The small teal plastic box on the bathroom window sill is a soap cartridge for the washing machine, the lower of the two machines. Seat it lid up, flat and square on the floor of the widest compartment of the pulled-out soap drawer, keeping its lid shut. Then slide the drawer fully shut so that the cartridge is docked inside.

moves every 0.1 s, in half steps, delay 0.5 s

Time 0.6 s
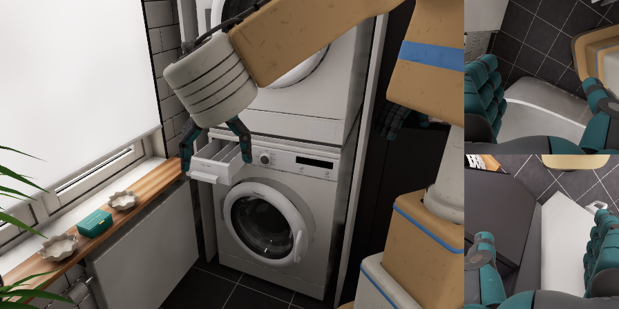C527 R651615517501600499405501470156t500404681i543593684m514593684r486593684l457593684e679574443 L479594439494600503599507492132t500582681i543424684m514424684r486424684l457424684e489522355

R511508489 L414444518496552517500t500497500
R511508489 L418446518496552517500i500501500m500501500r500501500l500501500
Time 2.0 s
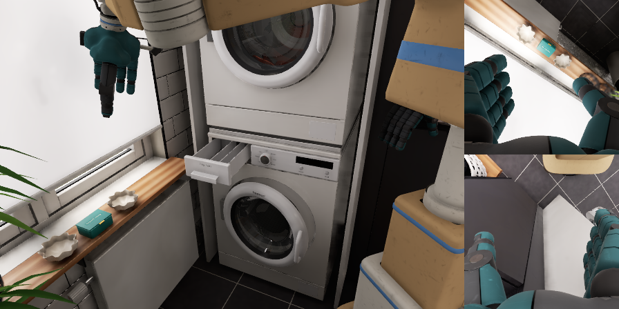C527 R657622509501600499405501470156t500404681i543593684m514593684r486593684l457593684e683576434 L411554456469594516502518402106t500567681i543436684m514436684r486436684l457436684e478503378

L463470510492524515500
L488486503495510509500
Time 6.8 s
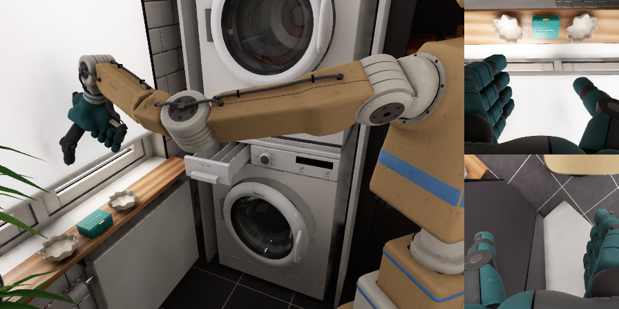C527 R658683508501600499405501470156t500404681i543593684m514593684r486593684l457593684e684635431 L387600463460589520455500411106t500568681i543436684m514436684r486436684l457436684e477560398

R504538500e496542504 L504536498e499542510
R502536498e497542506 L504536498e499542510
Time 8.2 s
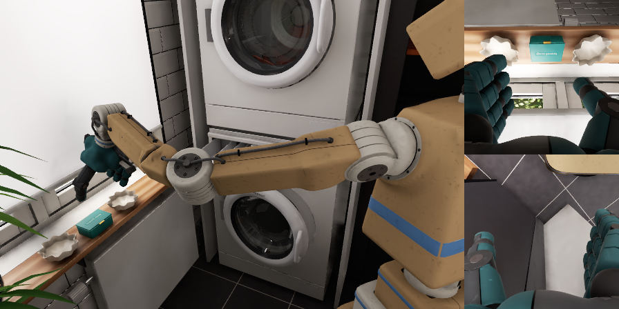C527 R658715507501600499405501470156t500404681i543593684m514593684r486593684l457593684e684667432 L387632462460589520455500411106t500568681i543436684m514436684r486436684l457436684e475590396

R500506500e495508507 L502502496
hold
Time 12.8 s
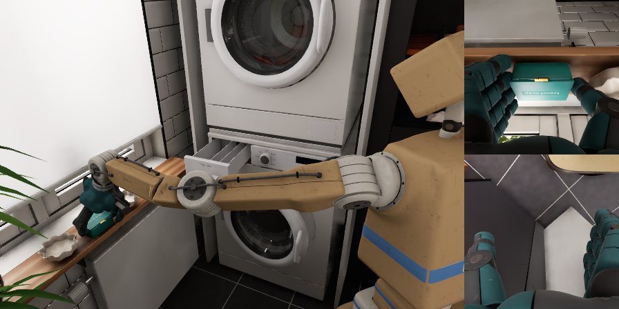C527 R658733508501600499405501469156t500404681i543593684m514593684r486593684l457593684e685686433 L376666464461590520455501411092t500560680i543443683m514443683r486443683l457443683e476611414

L566436533502506500500
L574442544502508500500
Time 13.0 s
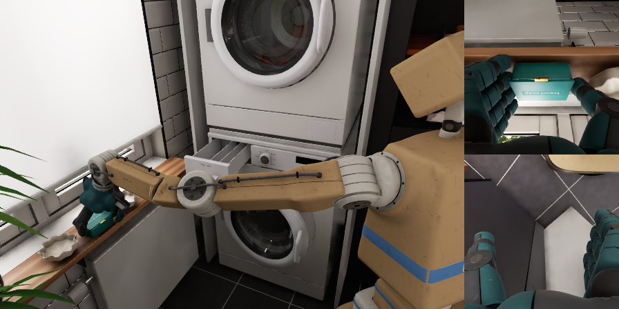C527 R658733508501600499405501469156t500404681i543593684m514593684r486593684l457593684e685687433 L376666464461590520455500411092t500560680i543443683m514442683r486443683l457443683e476612413

L578448549500508498500
L581454555500510498500
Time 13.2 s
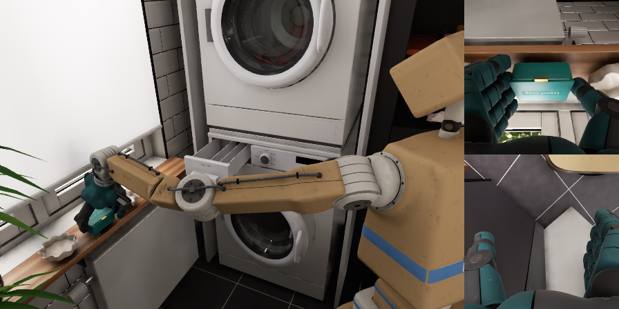C527 R658733508501600499405501469156t500404681i543593684m514593684r486593684l457593684e686686433 L379660465461590520454500411092t500561680i543443683m514442683r486442683l457443683e475611408

L584456561502510498500
L584460563502510498500
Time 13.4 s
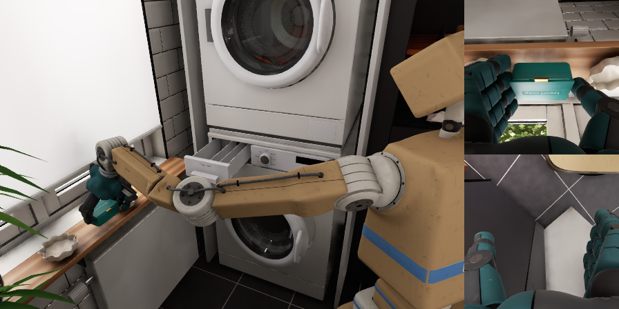C527 R658733508501600499405501469156t500404681i543593684m514593684r486593684l457593684e686686433 L386653469461590521452500412092t500561680i543443683m514442683r486442683l457443683e474611403

L584464565502510500500
L586468566500510500500
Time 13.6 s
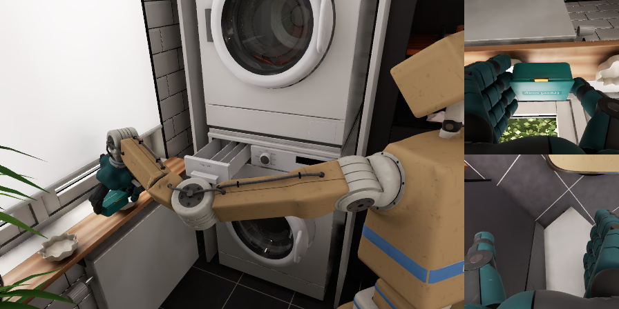C527 R658733508501600499405501469156t500404681i543593684m514593684r486593684l457593684e685686433 L395649474462590522449500414092t500561680i543443683m514442683r486442683l457443683e474610401

L586470564500510498500
L588474566502512498500
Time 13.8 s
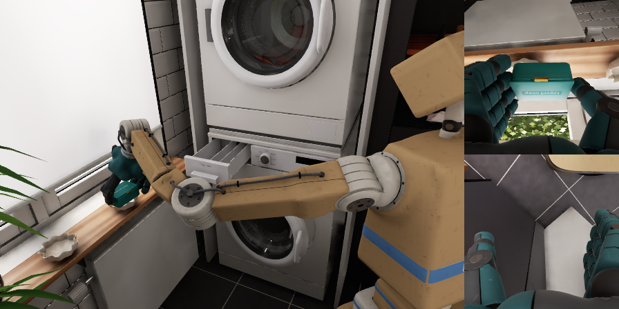C527 R658733508501600499405501469156t500404681i543593684m514593684r486593684l457593684e685687433 L404645481463590523446500416092t500561680i543443683m514442683r486442683l457443683e474610402

L586476564502510500500
L584478563500510500500
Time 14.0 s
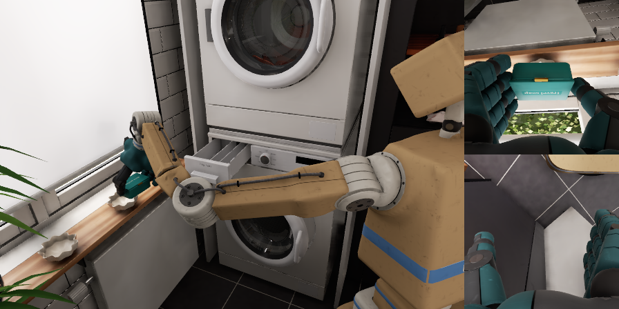C527 R658733508501600499405501469156t500404681i543593684m514593684r486593684l457593684e685687433 L412641488464590525443500418092t500561680i543443683m514442683r486442683l457443683e475612405

L584482565500510500500
L584484565500510500500
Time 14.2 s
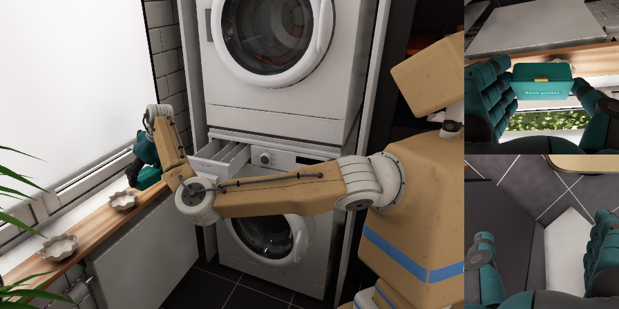C527 R658733508501600499405501469156t500404681i543593684m514593684r486593684l457593684e685687433 L422639495465590526440500420092t500561680i543443683m514442683r486442683l457443683e476614410

L582486563500508498500
L582486563502510498500
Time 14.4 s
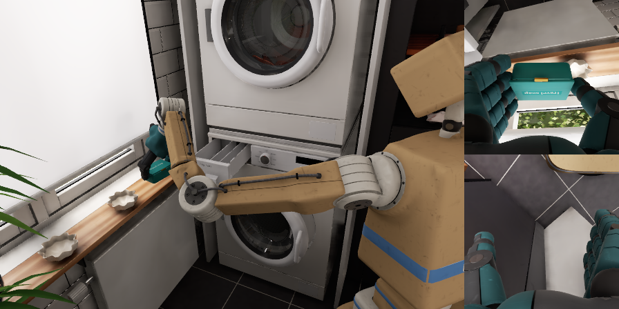C527 R658733508501600499405501469156t500404681i543593684m514593684r486593684l457593684e685687433 L431637503466590527437500422092t500561680i543443683m514442683r486442683l457443683e477617416

L580488561502510500500
L577490559500508500500
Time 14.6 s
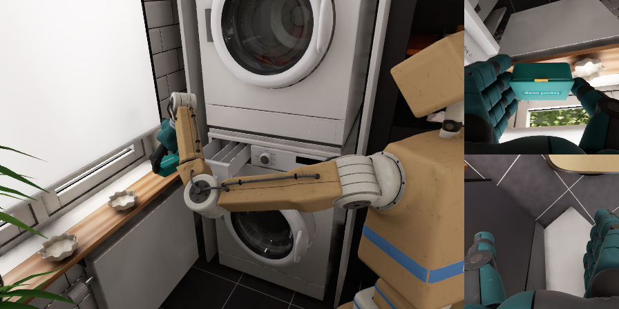C527 R658733508501600499405501469156t500404681i543593684m514593684r486593684l457593684e685687433 L440635510467590528434500425092t500561680i543443683m514442683r486442683l457443683e480620424

L579492559500508500500
L579492559502508502500
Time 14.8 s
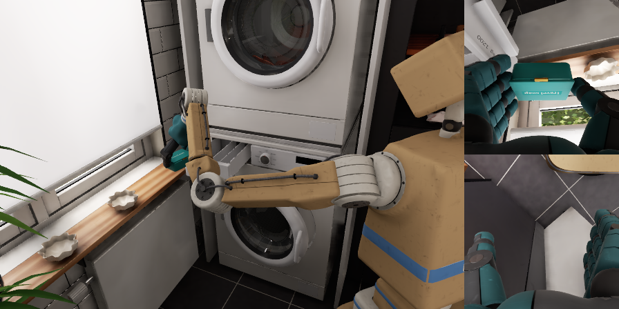C527 R658733508501600499405501469156t500404681i543593684m514593684r486593684l457593684e685687432 L448634517468590529432500427092t500561680i543443683m514442683r486442683l457443683e484622432

L575492556502508502500
L573492558502508500500
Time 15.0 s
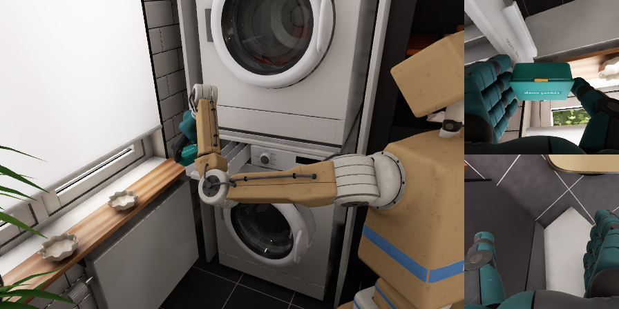C527 R658733508501600499405501469156t500404681i543593684m514593684r486593684l457593684e685687432 L457634524469590531429500429092t500561680i543443683m514442683r486442683l457443683e489624440

L569494554500508500500
L559496543500506502500
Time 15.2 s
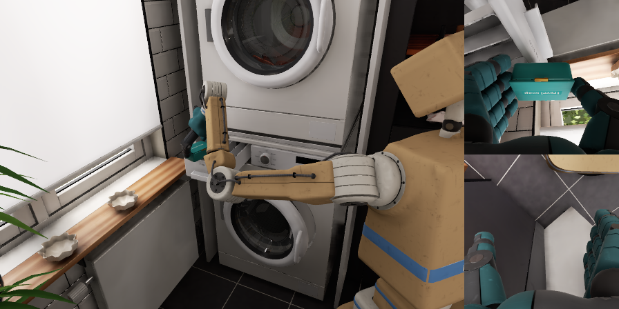C527 R658733508501600499405501469156t500404681i543593684m514593684r486593684l457593684e685687432 L465633531471590532427500431092t500561680i543443683m514442683r486442683l457443683e494626447

L544496529502504502500
L520494512502502500500
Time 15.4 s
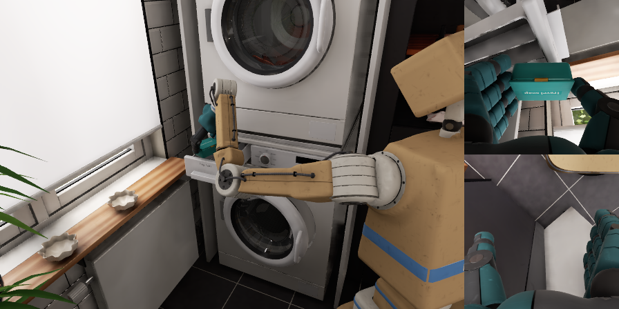C527 R658733508501600499405501469156t500404681i543593684m514593684r486593684l457593684e685687432 L473633537471590533426500433092t500561680i543443683m514442683r486442683l457443683e500627454

hold
hold
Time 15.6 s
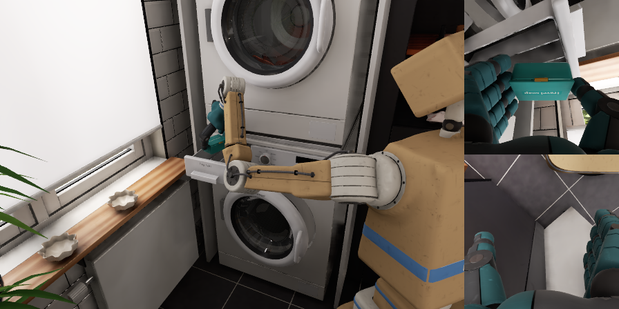C527 R658733508501600499405501469156t500404681i543593684m514593684r486593684l457593684e685687432 L480633544472590534424500435092t500561680i543443683m514442683r486442683l457443683e506627460

hold
L502496498
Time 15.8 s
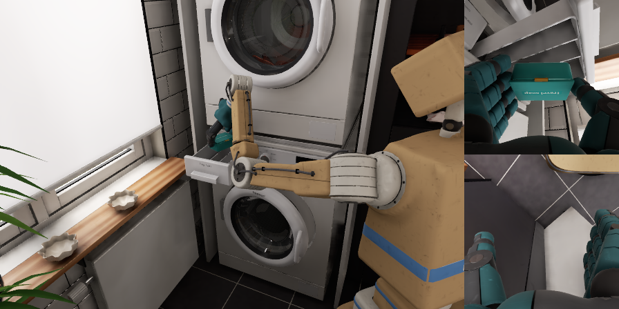C527 R658733508501600499405501469156t500404681i543593684m514593684r486593684l457593684e685687432 L485633548472590534423500436092t500561680i543443683m514442683r486442683l457443683e510628463

hold
L500496500
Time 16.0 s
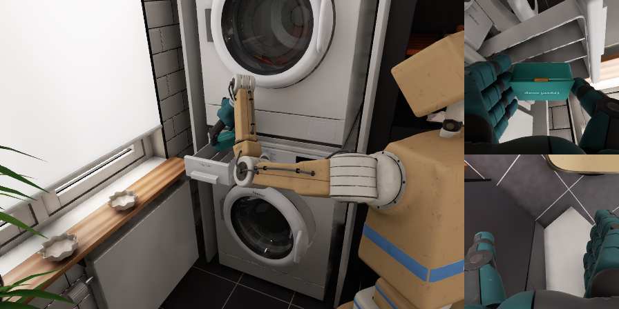C527 R658733508501600499405501469156t500404681i543593684m514593684r486593684l457593684e685687432 L486633548472590534423500437092t500561680i543443683m514442683r486442683l457443683e510627464

L498498500
hold
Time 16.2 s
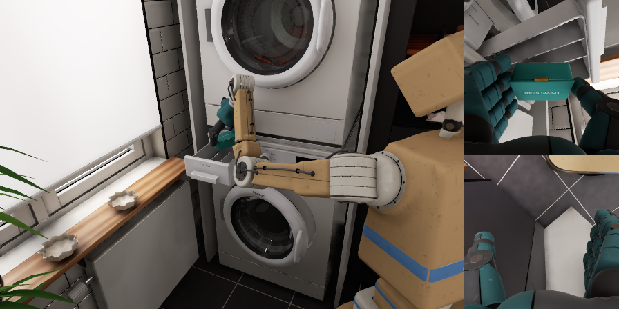C527 R658733508501600499405501469156t500404681i543593684m514593684r486593684l457593684e685687432 L485633548472590535423500437092t500561680i543443683m514442683r486442683l457443683e510627464

hold
hold
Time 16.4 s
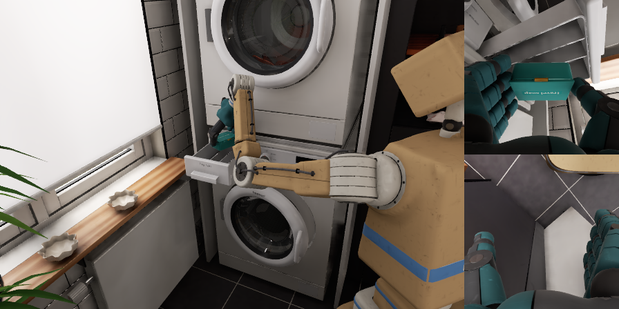C527 R658733508501600499405501469156t500404681i543593684m514593684r486593684l457593684e685687432 L485633548472590535423500437092t500561680i543443683m514442683r486442683l457443683e510627464

L500504496500492500500
L496516496500482500500
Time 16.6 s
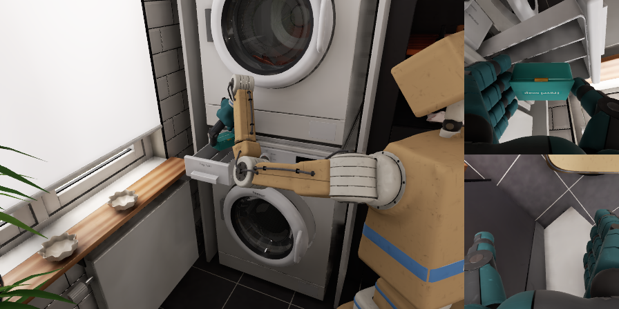C527 R658733508501600499405501469156t500404681i543593684m514593684r486593684l457593684e685687432 L485633548472590535423500437092t500561680i543443683m514442683r486442683l457443683e510627464

L496524496500480500500
L498524496500480502500
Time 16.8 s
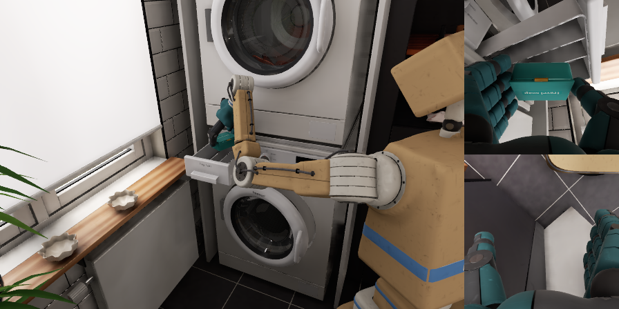C527 R658733508501600499405501469156t500404681i543593684m514593684r486593684l457593684e685687432 L485634548472590535423500437092t500561680i543443683m514442683r486442683l457443683e510627464

L498520496500486502500
L500518496500492500500t500488500i500505500m500505500r500505500l500505500
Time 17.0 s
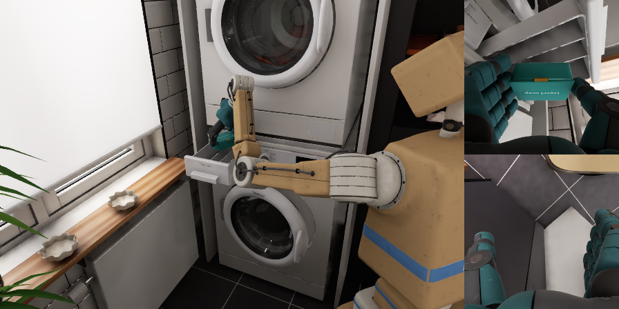C527 R658733508501600499405501469156t500404681i543593684m514593684r486593684l457593684e685687432 L485634548472590534424501435092t500561680i543443683m514442683r486442683l457443683e511628464

L502510496t500496500i500502500m500502500r500502500l500502500
Lt500501500i500499500m500499500r500499500l500499500
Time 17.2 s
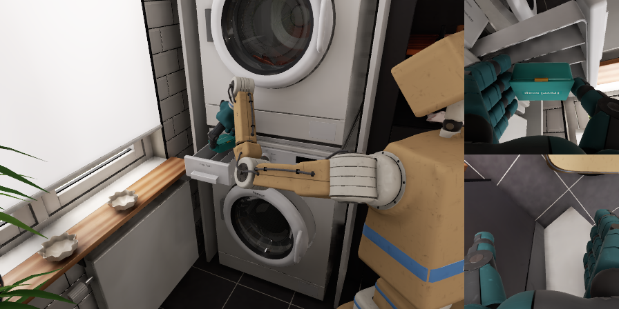C527 R658733508501600499405501469156t500404681i543593684m514593684r486593684l457593684e685687432 L484637548469590531429501429092t500561680i543443683m514442683r486442683l457443683e512629464

Lt500501500
Lt500502500i500498500m500498500r500498500l500498500
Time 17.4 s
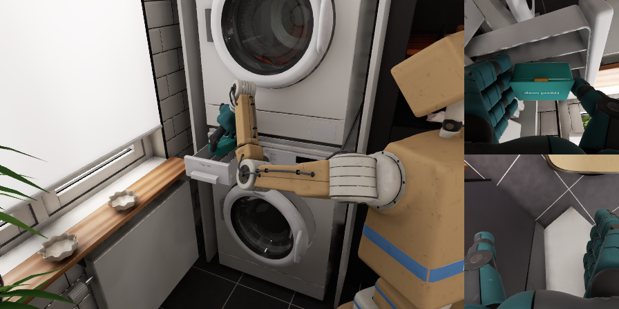C527 R658733508501600499405501469156t500404681i543593684m514593684r486593684l457593684e685687432 L483640548467590529434500425092t500561680i543443683m514442683r486442683l457443683e513631464

R500498500 Lt500502500i500497500m500497500r500497500l500497500
Lt500505500i500496500m500495500r500495500l500496500
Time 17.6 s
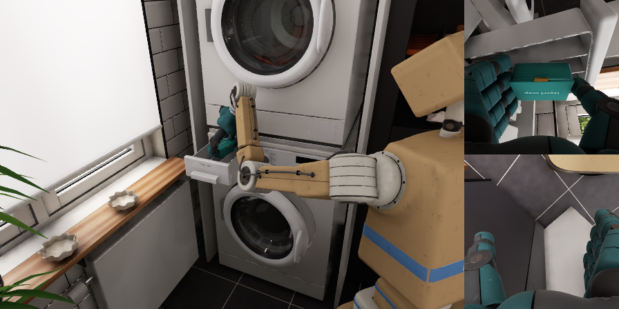C527 R658733508501600499405501469156t500404681i543593684m514593684r486593684l457593684e685687432 L483642548467590529435501424093t500561680i543442683m514442683r486442683l457442683e513632464

Lr500496500
Lt500503500m500498500r500498500
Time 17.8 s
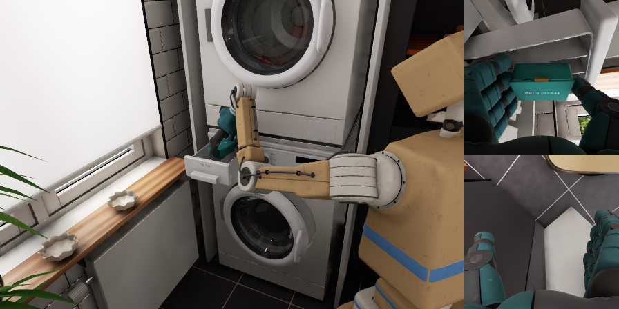C527 R658733508501600499405501469156t500404681i543593684m514593684r486593684l457593684e685687432 L483642548467590529435501424095t500562680i543441683m514441683r486441683l457441683e513632463

Lt500501500
L502496498500500498500
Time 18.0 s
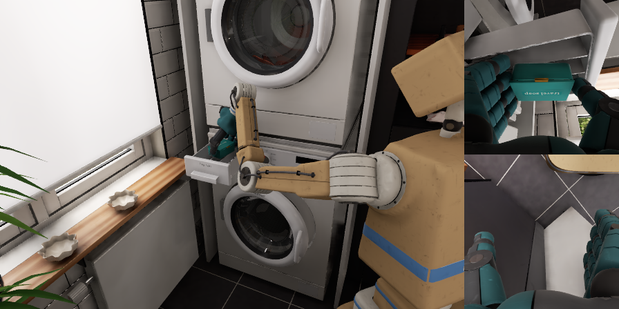C527 R658733508501600499405501469156t500404681i543593684m514593684r486593684l457593684e685687432 L483642548467590529435500424097t500563680i543440683m514440683r486440683l457440683e513632464

L502494498497500490500
L502492498494500481500
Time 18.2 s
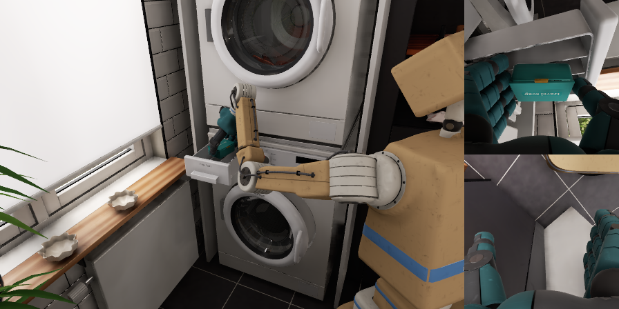C527 R658733508501600499405501469156t500404681i543593684m514593684r486593684l457593684e685687432 L483642548467590529435500424102t500566680i543438683m514438683r486438683l457438683e513632464

L502492496491502473500
L501492494488502469500
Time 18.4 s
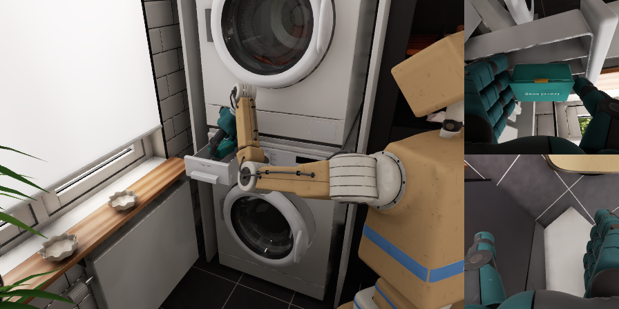C527 R658733508501600499405501469156t500404681i543593684m514593684r486593684l457593684e685687432 L483642548467590529435500424103t500566680i543437683m514437683r486437683l457437683e513632464

L501490494488500469500
L502490496491500475500t500496500i500503500m500503500r500503500l500503500
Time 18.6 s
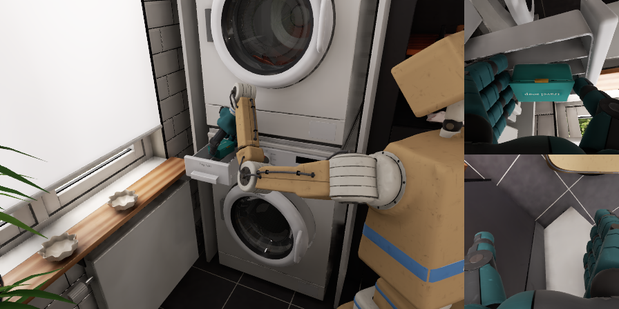C527 R658733508501600499405501469156t500404681i543593684m514593684r486593684l457593684e685687432 L483642548470591528435501424103t500566680i543437683m514437683r486437683l457437683e513631464

L502496496496500486500t500494500i500505500m500505500r500505500l500505500
Li500505500m500505500r500505500l500505500
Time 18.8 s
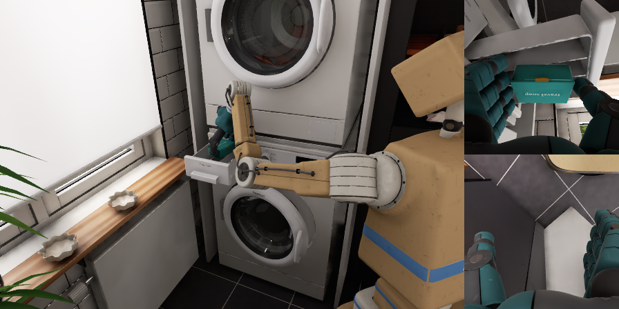C527 R658733508501600499405501469156t500404681i543593684m514593684r486593684l457593684e685687432 L483642547479595525435505424103t500566680i543437683m514437683r486437683l457437683e511626465

L504500498t500494500i500505500m500505500r500505500l500505500
L504500500i500501500m500501500r500501500l500501500
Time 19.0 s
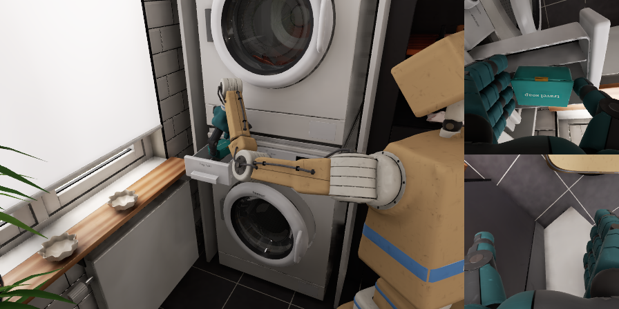C527 R658733508501600499405501469156t500404681i543593684m514593684r486593684l457593684e685687432 L484641547491598520436509424103t500566680i543437683m514437683r486437683l457437683e509619466

Lt500488500i500504500m500504500r500504500l500504500
L500500500t500481499i500507500m500507500r500507500l500507500
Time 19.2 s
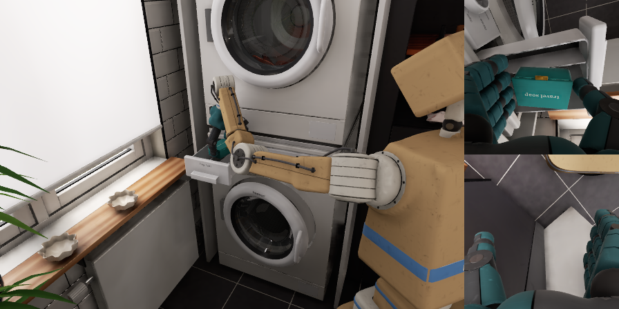C527 R658733508501600499405501469156t500404681i543593684m514593684r486593684l457593684e685687432 L484641547497598518436512424099t500564680i543439683m514439683r486439683l457439683e508616466

L491488505500494500500t500480499
L477474513500486500500t500479499i500510500m500510500r500510500l500510500
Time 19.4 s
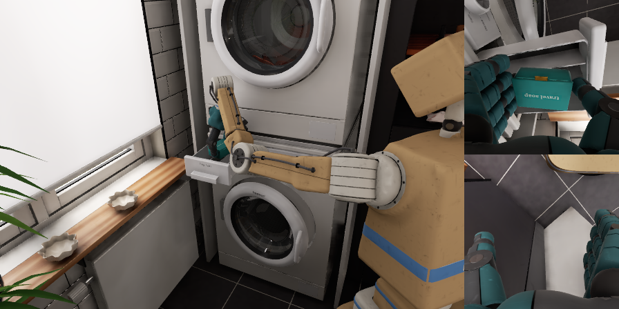C527 R658733508501600499405501469156t500404681i543593684m514593684r486593684l457593684e685687432 L484641547497598518436512424095t500563680i543441683m514441683r486441683l457441683e508617466

L462470521500480500500t500481499i500509500
L456474523500478500500
